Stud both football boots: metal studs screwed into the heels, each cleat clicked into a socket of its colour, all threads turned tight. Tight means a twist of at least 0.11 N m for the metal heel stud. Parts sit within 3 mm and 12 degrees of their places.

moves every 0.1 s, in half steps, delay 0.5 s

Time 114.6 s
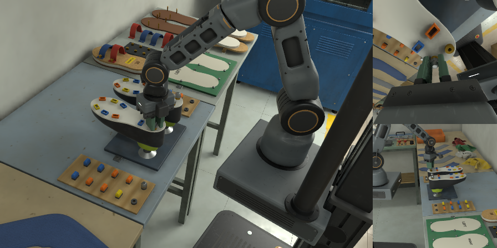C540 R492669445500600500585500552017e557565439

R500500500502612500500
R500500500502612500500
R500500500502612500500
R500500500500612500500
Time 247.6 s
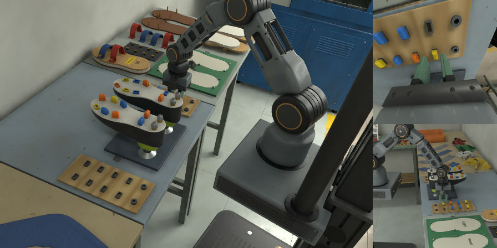C540 R509697520500600500592500461026e549585478

R500512500502500501474
hold
R500500500500500500500
hold
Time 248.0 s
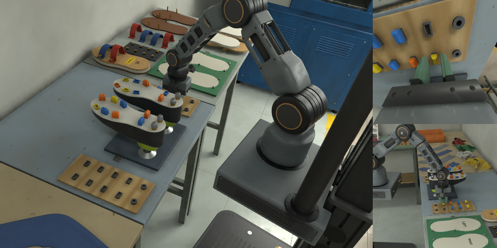C540 R509701520500600500592500461026e547587480

R500500500
hold
R500498500
R500484500
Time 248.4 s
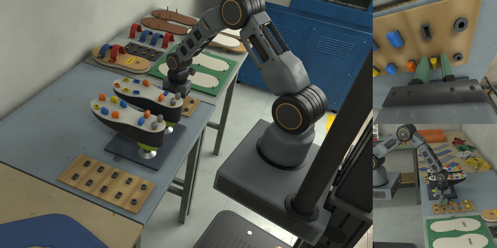C540 R509704519500600501592500461023e546589481

R500466500500502500500
R500438498500512500500
R495416497500526500500
R488400493500542500500
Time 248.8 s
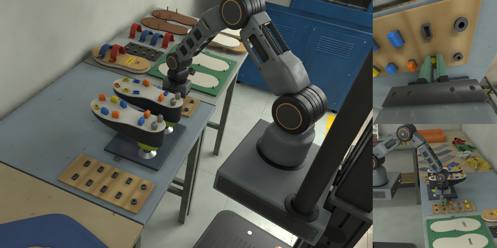C540 R509704520500600500592500461011e546589481

R478394487500556498500
R468394479500566498500
R458400471500572500500
R446410464500576500500
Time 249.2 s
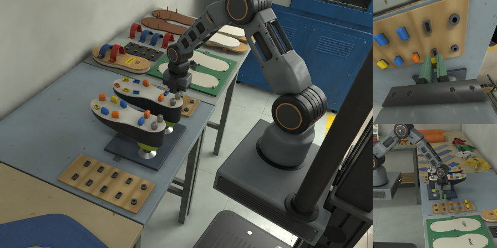C540 R509694519500600501589501455011e549584478

R434420457500576498500
R424438449500576500500
R416454442500574500500
R411476439500568500500
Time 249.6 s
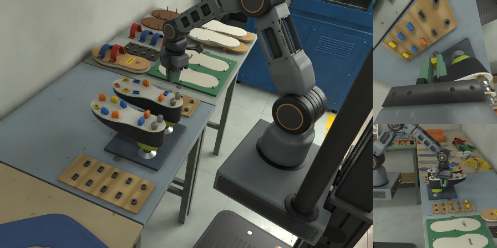C540 R503671516500600501561500421011e555575469

R411498439500562500500
R421524445500550500500
R436542458500534502500
R461544477500518502500
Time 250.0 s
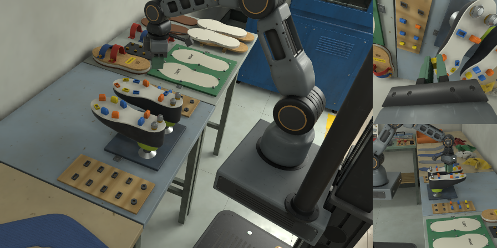C540 R488654505500600501507501400011e553572462

R485536489
R495520497
R500508500
hold
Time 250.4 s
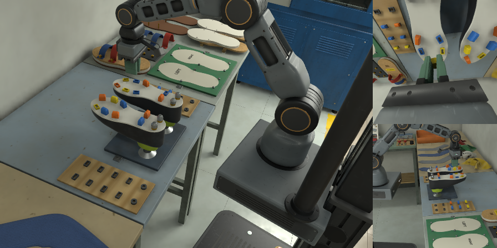C540 R469656493501600500465501406011e543578459

R500502500
R500500500
R500500500
hold
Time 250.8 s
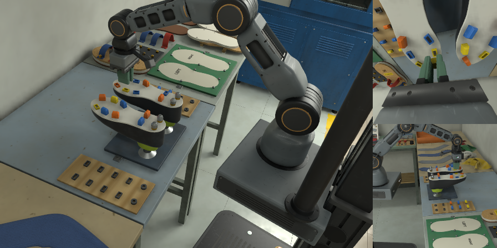C540 R465662491500600500461500408011e538582458

hold
R500512500
R500522500498498500500
R500524500
R500520502
R500516500
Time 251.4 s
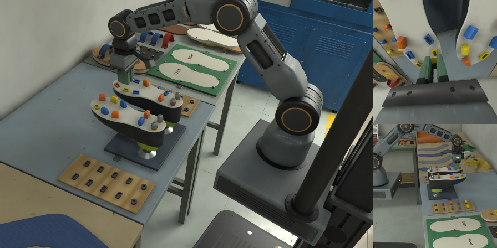C540 R465662491500600500461500408011e538583458

R500514500
R500516500
R500520500
R500524500
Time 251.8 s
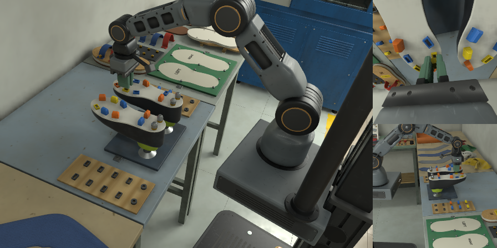C540 R465666491500600499462500408011e537584459

R500532500
R500532500
hold
R500520500
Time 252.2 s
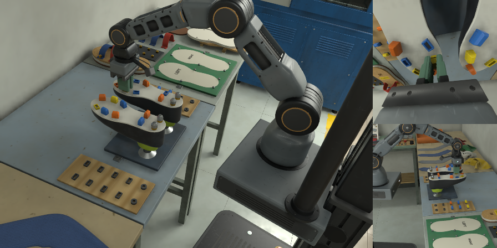C540 R465669491500600500462500408011e536585460

R500508500
R500502500
R500496500
hold
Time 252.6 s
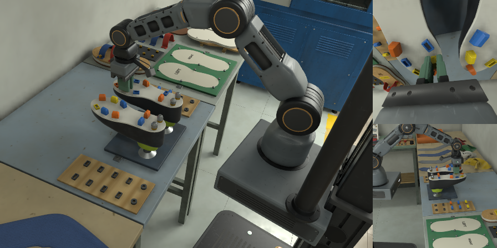C540 R465669491499600500462500408011e536585460

hold
hold
R498496500500500500515
hold
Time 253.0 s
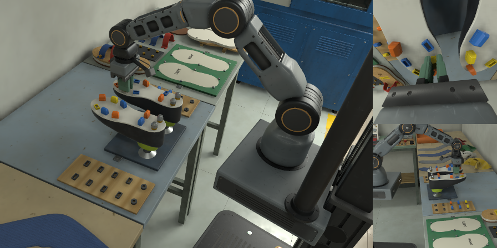C540 R465669491500600500462500408011e536585459

hold
hold
hold
hold
R502492501
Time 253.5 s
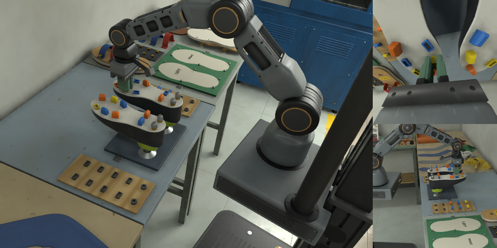C540 R465669491500600500461500408011e536585460

R502474501
R515462519500488500500
R536458547500470500500
R557468573498452500500
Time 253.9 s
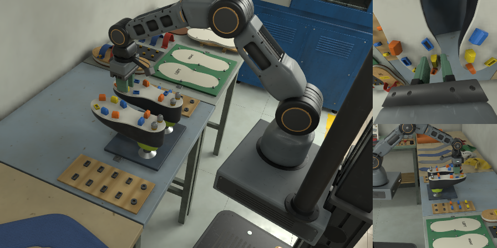C540 R465669491500600500461500408026e536585459

R569486588498436500500
R573506595500426500500
R570520594500420500500
R569536590500416500500
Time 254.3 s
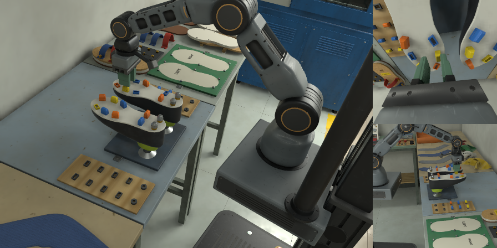C540 R467664492500600500465500406026e538583460

R567552587500414500500
R560566578500418500500
R552582568500422500500
R540594552500432502500
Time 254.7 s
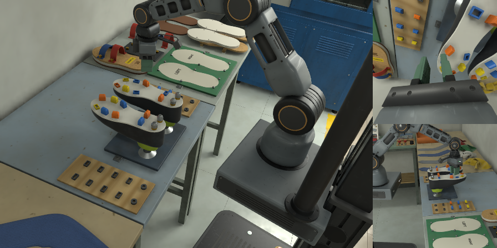C540 R483661513500600499518499402026e546579466

R527598535500446502500
R517586519502464500500
R506562509502484500500
R500536502
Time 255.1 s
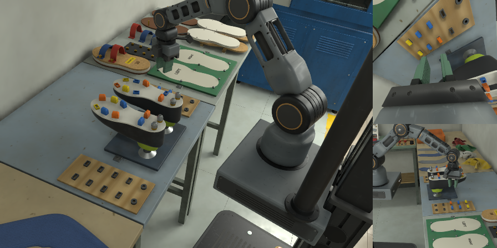C540 R498674531500600499573499431026e549583476

R500516500
R500506500
hold
hold
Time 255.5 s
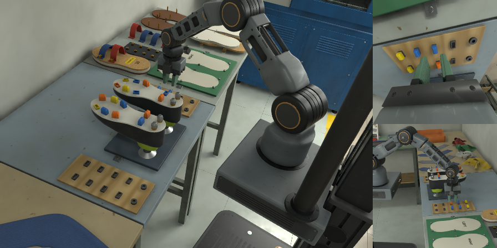C540 R503692538500600500591499460026e547593485

hold
hold
hold
R500512500
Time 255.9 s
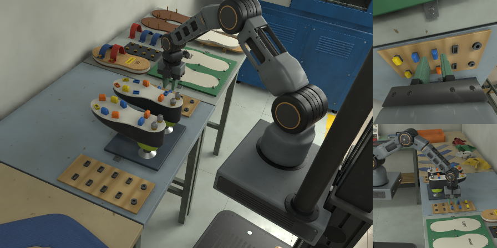C540 R503697538500600500592500461026e546596487

R502524500
R502528500
R502528500
R500520500
R500512500500500500474
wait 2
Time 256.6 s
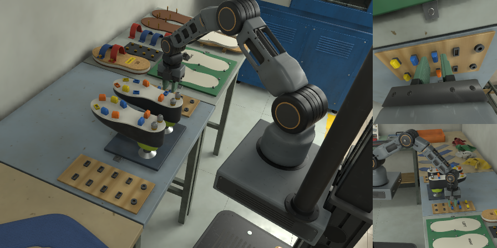C540 R504700538500600500592500461026e546597488

R500500500
hold
hold
R500498500
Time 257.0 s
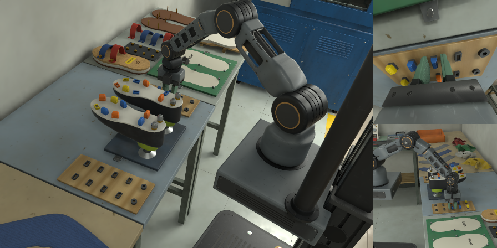C540 R504704538500600500592500461026e545600489

R500484500
R500466500
R501440496
R500418492
R497402480
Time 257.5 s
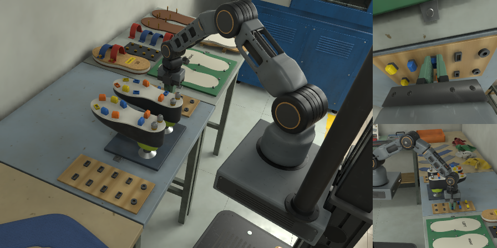C540 R504704538500600500592500461011e545600489

R496398468
R496402451
R494412435
R493424419
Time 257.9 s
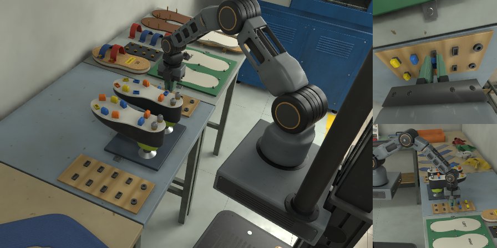C540 R504697538500600500592500461011e547595487

R492438407
R492456399
R493470395
R494488401
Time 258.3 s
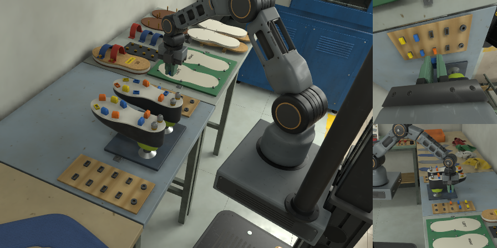C540 R503675531500600500592500461011e552581477

R493504413
R493514440
R498518466
R499514486
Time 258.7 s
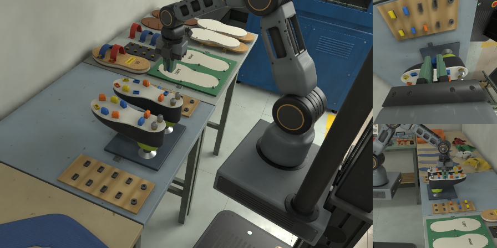C540 R501661511500600501592500461011e558570463

hold
hold
R500500500
hold
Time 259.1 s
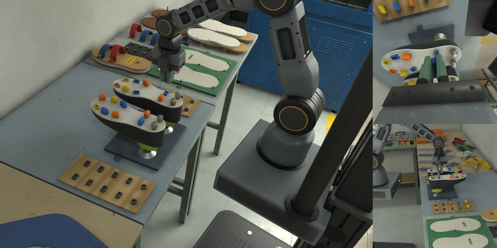C540 R499660493500600500592500461011e560566454

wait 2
R500512500
R500524500
R500526500
R500522500
R500516500
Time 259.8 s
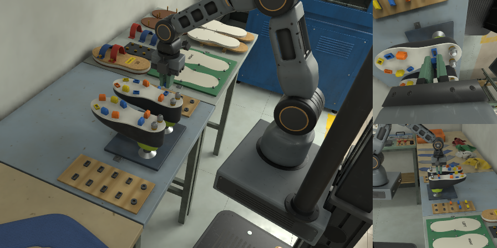C540 R499662490500600500592500461011e560566454

R500514500
R500516500
R500520500
R500526500
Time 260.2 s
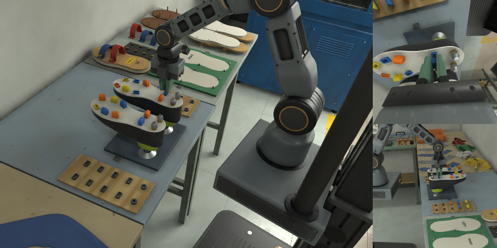C540 R499667490500600500592500461011e558567455

R500532500500500500500
R500534498
R500532498
R500522498
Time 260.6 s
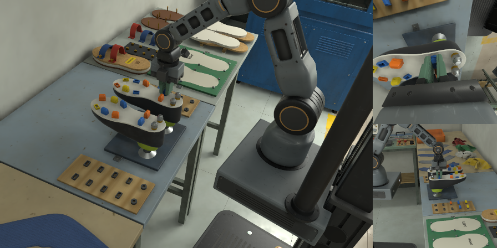C540 R499669490500600500592500461011e557568456

R500510498
R500502498
R500498498
hold
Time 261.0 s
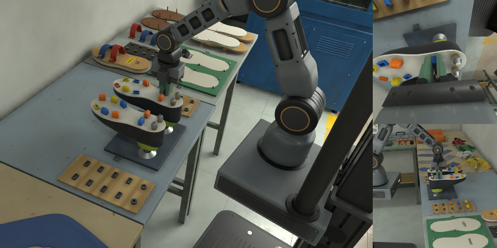C540 R499669490499600501592501461011e556568456

hold
hold
R500496498500500500515
hold
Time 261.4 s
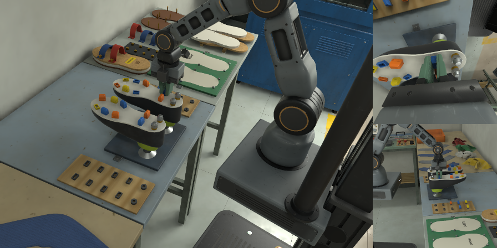C540 R499669490500600500592501461011e557568456

hold
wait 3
R500492502
R500478502
R500466516
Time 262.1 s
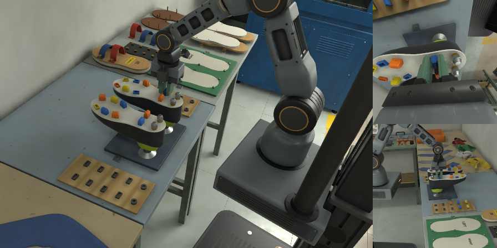C540 R499669490499600501592501461021e557568456

R498458542
R494470569
R492500593
R493534598
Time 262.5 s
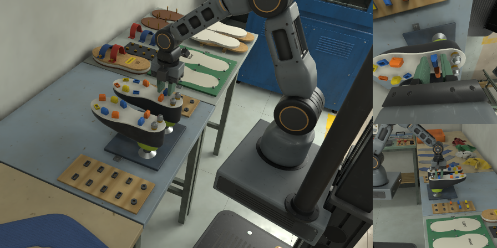C540 R499668490500600500592501461026e557568455

R495560588
R495580571
R497594554
R497598538
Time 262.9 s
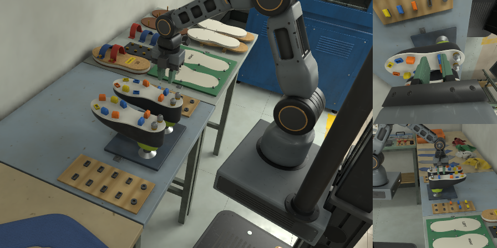C540 R499661499500600500592501461026e559568458

R499594521
R500580510
R499556504
R500532500
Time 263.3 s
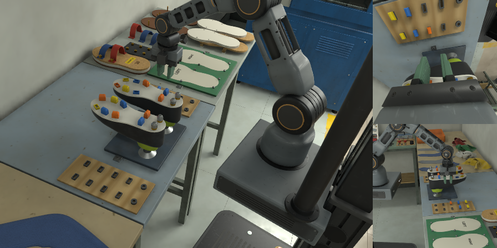C540 R498672518500600500592500461026e551578471

R500514500
R500506500
hold
hold
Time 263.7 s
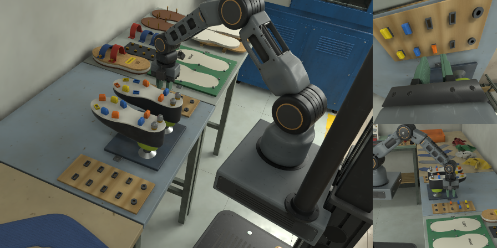C540 R498692524500600500592500461026e545589479

hold
hold
hold
R500512498
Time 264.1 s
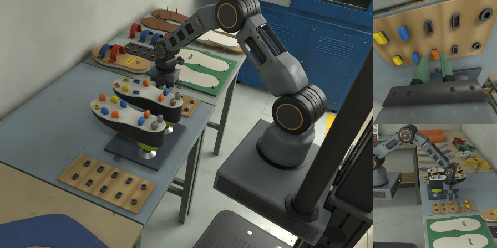C540 R498697525500600501592500461026e543591480

R501524498498498499500
R500528498
R500528500
R500520500
R502512500500500500474
R500504500
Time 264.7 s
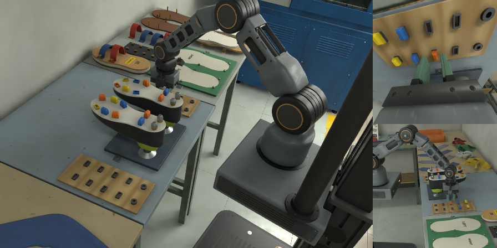C540 R498699524500600500592500461026e543592480

hold
hold
hold
hold
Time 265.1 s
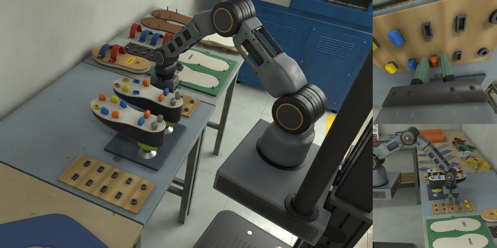C540 R498704524500600499592499462026e541595482

R500498500
R500482500
R500460500
R498430499500490500500
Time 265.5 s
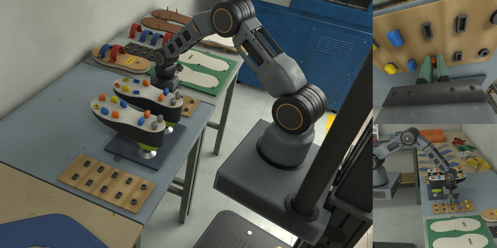C540 R498704524500600499592499462012e541596482

R493406496500476500500
R485392489500464500500
R475386481500454500500
R460390473498448500500
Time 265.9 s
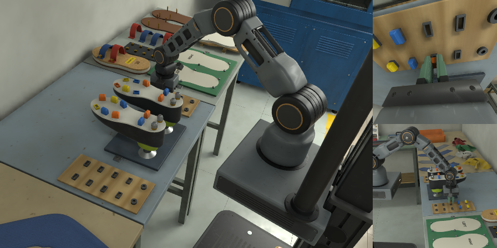C540 R497703524500600500592499462011e542595482

R448398463498444500500
R433414453500442500500
R421430445500442500500
R411454438500446500500
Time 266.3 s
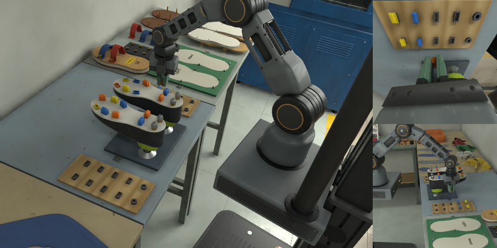C540 R495680523500600500598500482011e546585476

R408478434498450500500
R412508437498460500500
R423530445500472500500
R451538467500484500500
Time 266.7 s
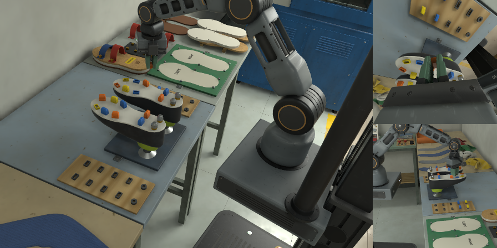C540 R482658513500600500597500526011e547579468

R480536486
R495522497
R498510499
hold
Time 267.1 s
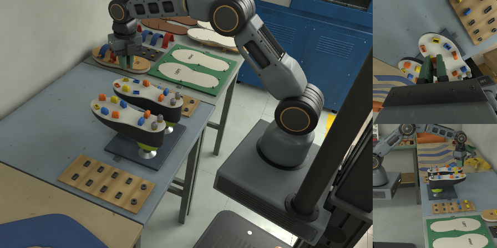C540 R462656500501600500582499557011e537585463

hold
hold
hold
hold
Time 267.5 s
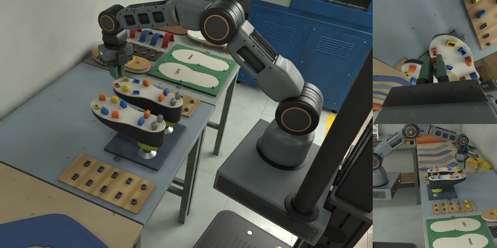C540 R458662496501600500579499561011e532591462

R502512501500502502500
R502522501
R502522501
R502520501
R500518500
R500516500
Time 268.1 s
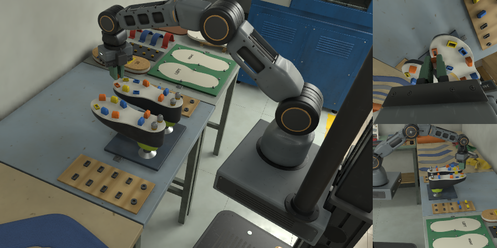C540 R457662496501600500579499561011e531592462

R500516500
R500520502
R500524502
R500532502
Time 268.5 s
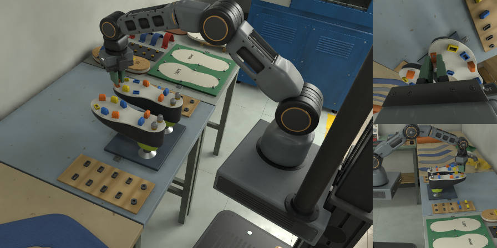C540 R458667497500600500580500560011e531592463

R502532501
R502530501
R502520501
R500508502
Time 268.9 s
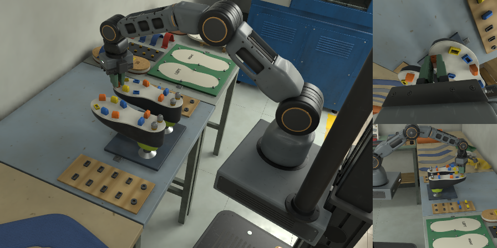C540 R458669496499600500580501560011e531593463

R500502502
R500496502
hold
hold
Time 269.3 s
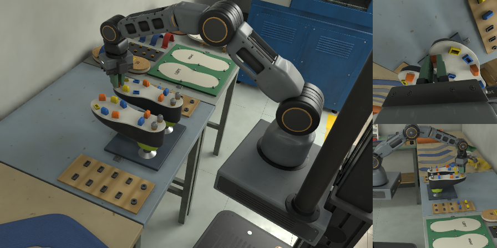C540 R457669496499600500580501560011e530593463

hold
R500496502500500502515
hold
hold
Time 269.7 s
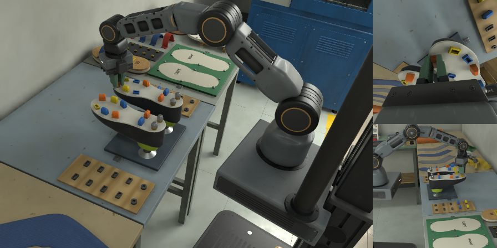C540 R457669496500600500580500560011e531593463

hold
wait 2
R502490500
R502474501
R513464518500506500500
